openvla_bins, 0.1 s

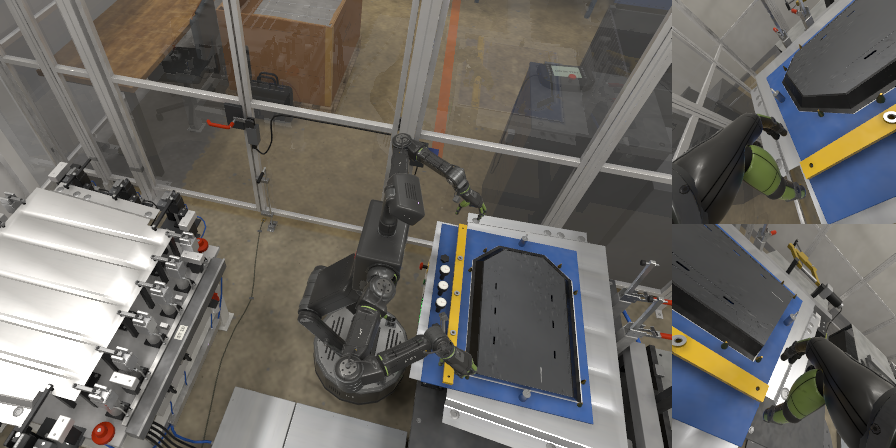R 413 496 1605, -4 63 78, 97 21 -12, 79, tips 15 -1 125, 23 91 126, 6 95 125, -10 40 66, -21 39 60. L 586 -42 2041, -3 62 78, -97 -21 13, 80, tips 16 2 124, 23 -92 125, 6 -95 125, -10 -40 66, -21 -39 60. Base. Camera 1865, 3 -62 -78

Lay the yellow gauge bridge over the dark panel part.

128 132 133 128 127 127 161 128 132 128 128 124 128 128 125 128 128 128 128 128 128 128 127 132 134 128 128 128 161 128 125 128 128 132 128 128 131 128 128 128 128 128 128 128 128 128 128
